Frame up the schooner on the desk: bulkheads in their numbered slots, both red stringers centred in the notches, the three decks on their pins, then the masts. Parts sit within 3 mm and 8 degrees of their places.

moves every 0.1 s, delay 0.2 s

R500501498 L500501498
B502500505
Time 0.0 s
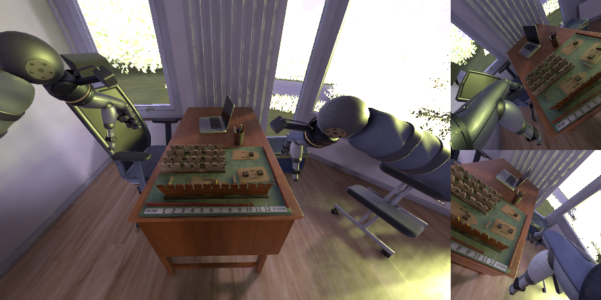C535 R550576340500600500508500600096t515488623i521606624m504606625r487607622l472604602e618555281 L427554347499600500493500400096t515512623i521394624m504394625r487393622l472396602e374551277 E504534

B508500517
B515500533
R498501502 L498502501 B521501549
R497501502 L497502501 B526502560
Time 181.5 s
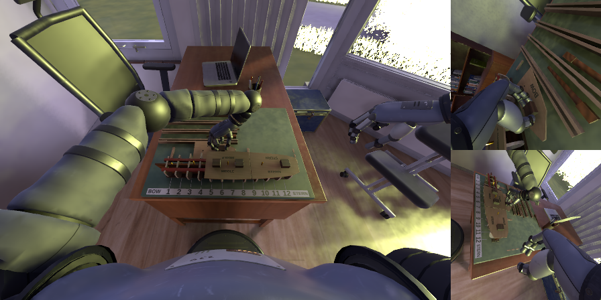C555 R592580313500600500424500565020t515529625i523564626m507565626r490540566l479539560e639554226 L495625345500594467600500501023t515476624i524438626m506437625r491459557l479460552e457554316 E500554

L494453495500514500500e495460498
L490470490500522500500r500498499l500499499e483475499
L488489489500527500500e480486500
L488499490500528500500t502486497i499508498m500507498e482490500
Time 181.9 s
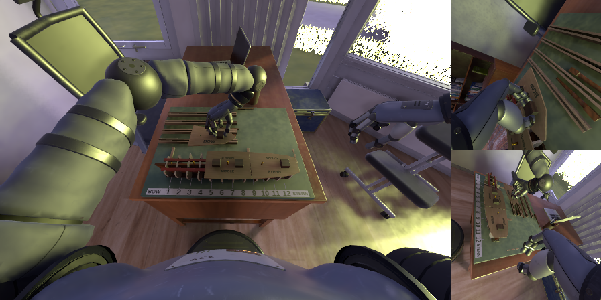C555 R592580313500600500424500565020t515529625i523564626m507565626r490540566l479539560e639554226 L493605346496595468599500486023t515476624i524438626m506437625r490459557l479459552e453537316 E500554

L488501489500528501500t502484496i499509497m499508497e483490499
L489500488500529501500t502482496i498510497m499509497e481489498
L488500488500529500500e479488497
L488500489500528500500
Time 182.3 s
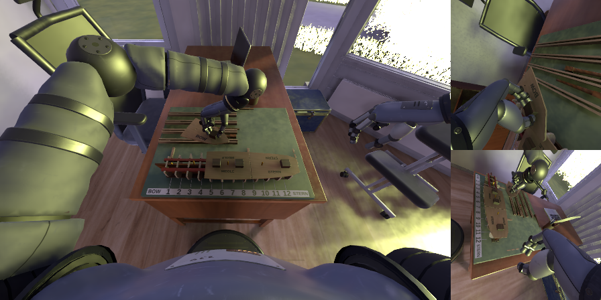C555 R592580313500600500424500565020t515529625i523564626m507565626r490540566l479539560e639554226 L487604341481594474581500442023t515476624i524438626m506438625r490457556l478458551e444532315 E500554

L487501489500528500500
L488501488500528500500
L488500488500528500500
L488500488500528500500
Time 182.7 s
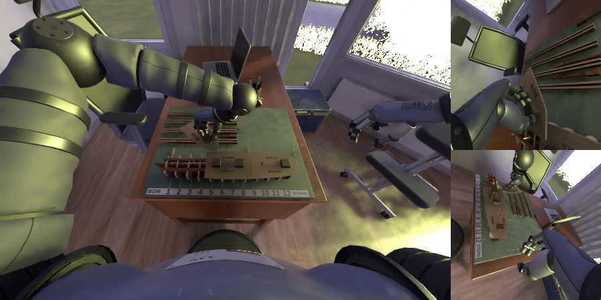C555 R592580313500600500424500565020t515529625i523564626m507565626r490540566l479539560e639554226 L482604337472594482554500416023t515476624i523438626m506438625r490457556l478458551e433527313 E500554

L487500488500528500500e470491490
L487501488500528500500
L487500488500528500500
L487500488500529500500
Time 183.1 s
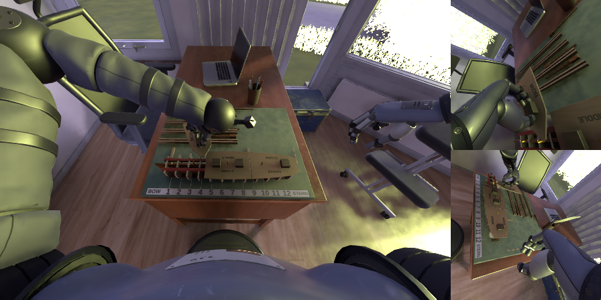C555 R592580313500600500424500565020t515529625i523564626m507565626r490540566l479539560e639554226 L476603333467594496514500401023t515476624i523438626m506438625r490457556l478458551e420523308 E500554

L487500488500529500500e459499481
L486501488500528500500e458501478
L486500488500528500500e456504474
L486501488500528500500e455507470
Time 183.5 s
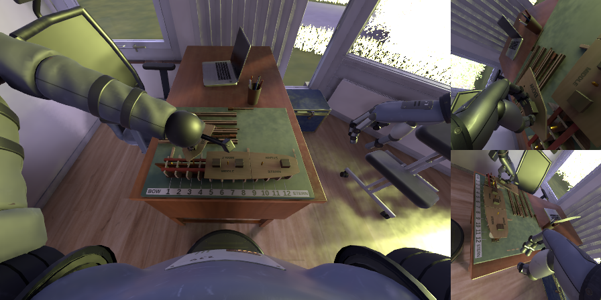C555 R592580313500600500424500565020t515529625i523564626m507565626r490540566l479539560e639554226 L470603329469594511466500406023t515476624i523438626m506438625r490457556l478458551e403522300 E500554

L486501489500528500500e454515467
L486500489500529500500e452523462
L486500488500529500500e455525459
L485501488499528500500e463525459
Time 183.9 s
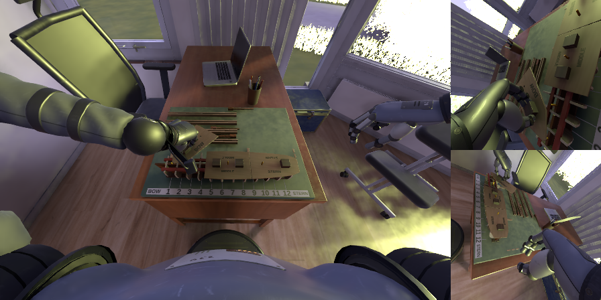C555 R592580313500600500424500565020t515529625i523564626m507565626r490540566l479539560e639554226 L465604325475594522434500425023t515476624i523438626m506438625r490457556l478458551e383528286 E500554

L486501489499528500500e469525461
L486501490500529500500e479521466
L486501491501528500500e486512472
L488500492501525500500e491511480
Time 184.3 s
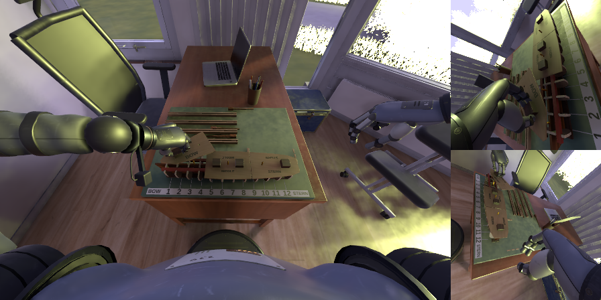C555 R592580313500600500424500565020t515529625i523564626m507565626r490540566l479539560e639554226 L459604320488595530407500464023t515476624i523438626m506438625r490457556l478458551e369538268 E500554

L490500492500521500500e494510487
L493501493500517500500
L495501495500512500500t500485497i499508498m500507497
L497504497500507500500t500487497i499507498m500506497
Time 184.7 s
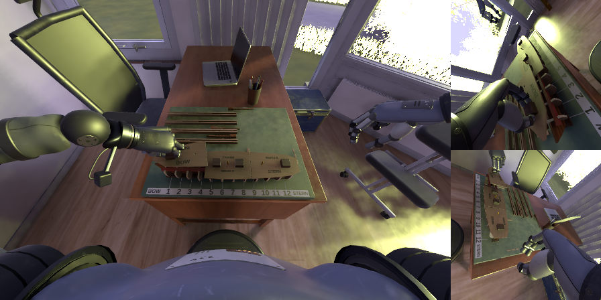C555 R592580313500600500424500565020t515529625i523564626m507565626r490540566l479539560e639554227 L454603318499594533400501494023t515476624i523438626m506438625r490457556l478458551e366542259 E500554

L499506498
L501506498
L501505498t501487497
hold
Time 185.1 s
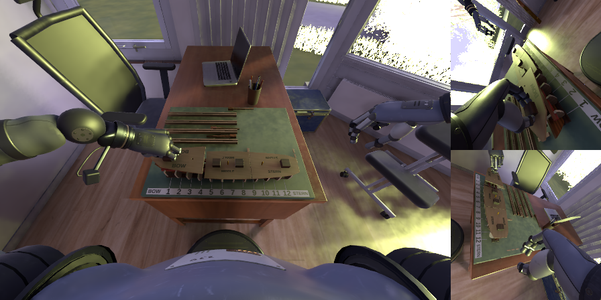C555 R592580313500600500424500565020t515529625i523564626m507565626r490540566l479539560e639554226 L454605317501594533400501501023t514476624i523438626m506438625r490457556l478458551e365544258 E500554

hold
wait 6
L501501499
hold
hold
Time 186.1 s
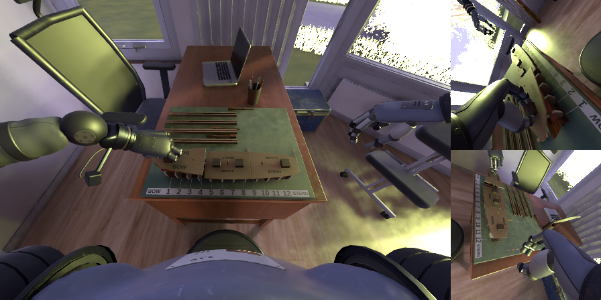C555 R592580313500600500424500565020t515529625i523564626m507565626r490540566l479539560e639554226 L454606317501594533400501501023t514476624i523438626m506438625r490457556l478458551e365544258 E500554

hold
L500501499499499499500
L499502500
L499505500499499499500
L500508499t502487497i499506498
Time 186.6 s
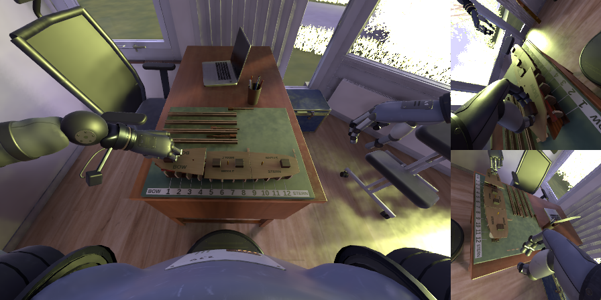C555 R592580313500600500424500565020t515529625i523564626m507565626r490540566l479539560e639554226 L454606317501595532400501500023t514476624i523438626m506438625r490457556l478458551e365544258 E500554

L501509498
L501509498
L500509499
L500508499
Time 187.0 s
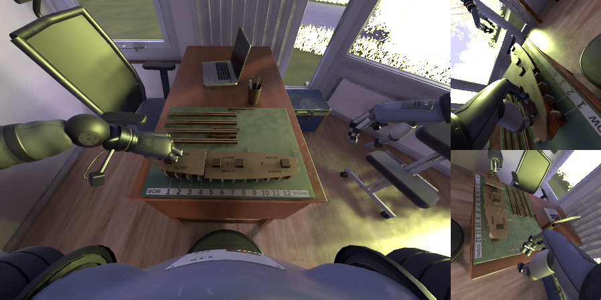C555 R592580313500600500424500565020t515529625i523564626m507565626r490540566l479539560e639554226 L454609317502595531400502499023t515477624i523438626m506438625r490457556l478458551e365545259 E500554

L500506499
L500505499
hold
L501501498
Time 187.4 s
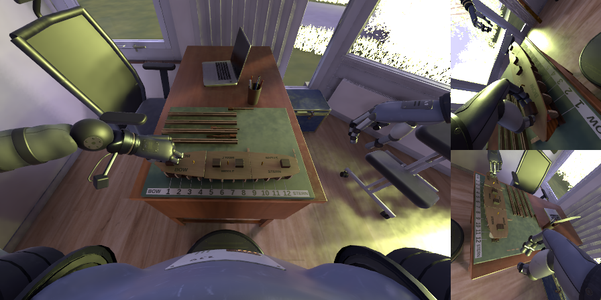C555 R592580313500600500424500565020t515529625i523564626m507565626r490540566l479539560e639554226 L453612317502595531400502499023t515476624i523438626m506438625r490457556l478458551e366545260 E500554

hold
hold
hold
L500501499t501493499i500503499m500503499
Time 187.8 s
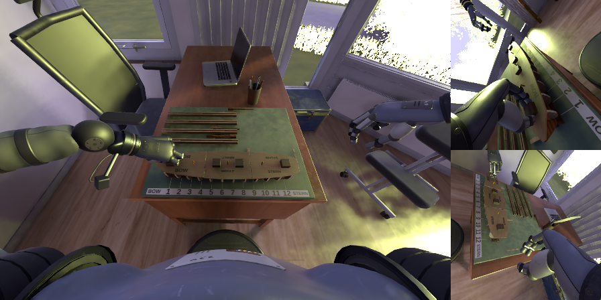C555 R592580313500600500424500565020t515529625i523564626m507565626r490540566l479539560e639554226 L454612317502595531400502499023t515476624i523438626m506438625r490457556l478458551e366545260 E500554

L500502499t500499500i500501500m500501500
Lt500502500i500499500m500499500
Lt500503500i500497500m500497500
Lt500503500i500496500m500496500
L501500499t500507500i500487500m500490500r500501502l500501501
L501493499t500503500i500486499r500503503l501503503
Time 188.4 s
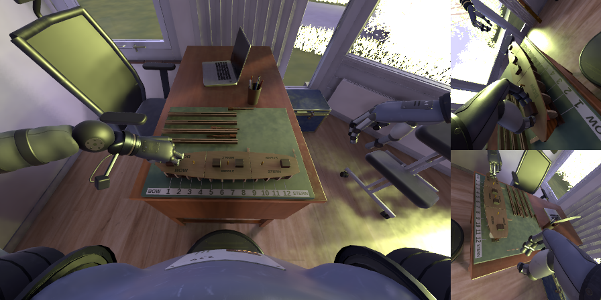C555 R592580313500600500424500565020t515529625i523564626m507565626r490540566l479539560e639554226 L453613317502595531400502499029t515480625i523436626m506435625r490457556l478458551e366545260 E500554

L501485499t501500500i500490499r500502506l500501504
L503475504499498500500i500499500r500501504l500501503
L507469512498494500500t500498500m500499500l500499504
L511478521496490500500t500499500r500500502l501501504
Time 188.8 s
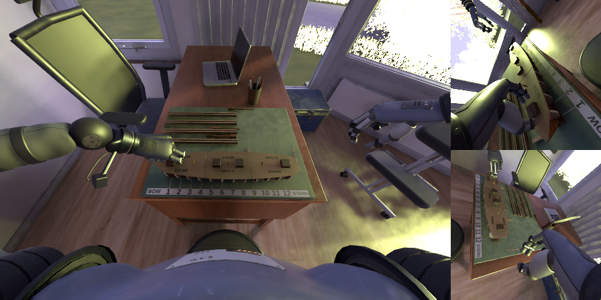C555 R592580313500600500424500565020t515529625i523564626m507565626r490540566l479539560e639554227 L454606318502595531400502498042t515482625i524423625m506426625r490460561l478460555e366544259 E500554

L513493526495488500500i500501500l501501504
L511500522496490500500r500500502
L507501513497494500500r500500502
L503500505499497500500r500500502
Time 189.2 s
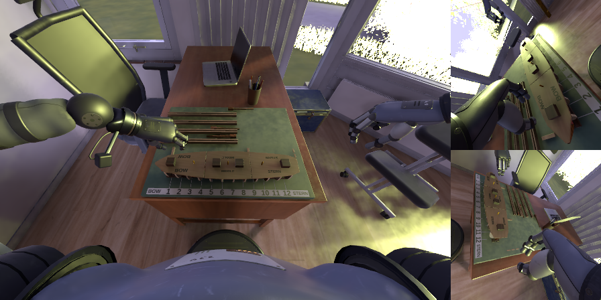C555 R592580313500600500424500565020t515529625i523564626m507565626r490540566l479539560e639554226 L458601328497597524401501483040t515481625i523425626m506426625r490460563l479461559e370538269 E500554

Lr500500502
hold
hold
hold
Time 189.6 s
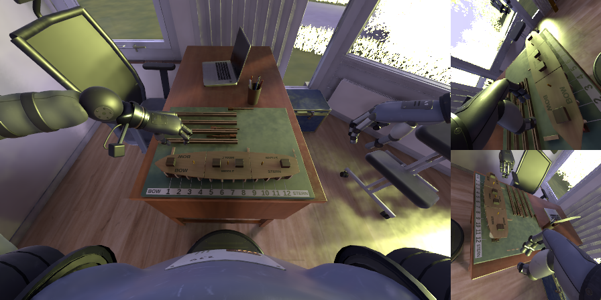C555 R592580313500600500424500565020t515529625i523564626m507565626r490540566l479539560e639554227 L459601330497597523402501480040t515481625i523425626m506426625r490460566l479461559e371538272 E500554

Lt515494500i501490500m500495501r500500501
Lt541473492i502468496m500479503r499500517l500501504
Lt551452477i503446483m499445495r496473548l496493529
Lt535438461i502449477m498433479r492422546l488459544
Lt504440456m498449475r493403515l478425524
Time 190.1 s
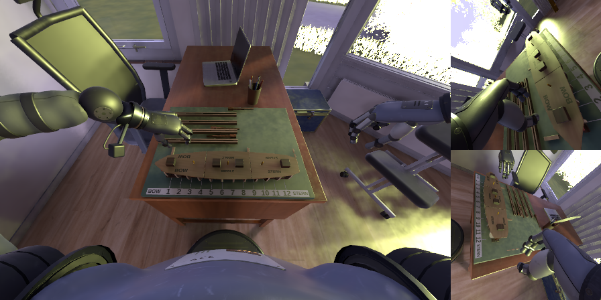C555 R592580313500600500424500565020t515529625i523564626m507565626r490540566l479539560e639554226 L459601330497597523402501480044t545466622i525403624m507411628r490461577l479462563e371538271 E500554

Lt488460470i500488490r496425483l484426496
Lt488482487i500494494m499496496r500476488l494465489
Lt493498501i496507506m499509507r501496497l499490493
Lt496513510i491536523m499549521r501525514l501506505
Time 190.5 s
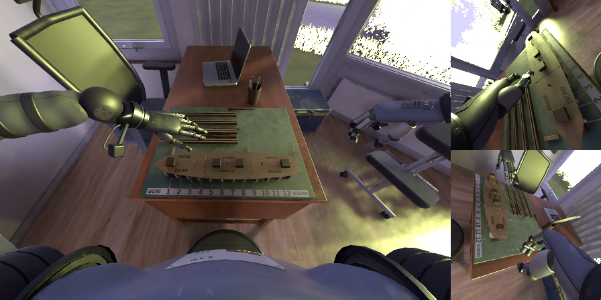C555 R592580313500600500424500565020t515529625i523564626m507565626r490540566l479539560e639554226 L459601330497597523402501480028t561398574i527361602m504350605r482361603l459384592e371538271 E500554

Lt489527513i491570527m500591501r504568510l507538512
Lt479540508i496580513m502589467r506591476l516571493
Lt468545495i499552501m503553450r506567450l516565466
Lt477531494r503527456l505536461
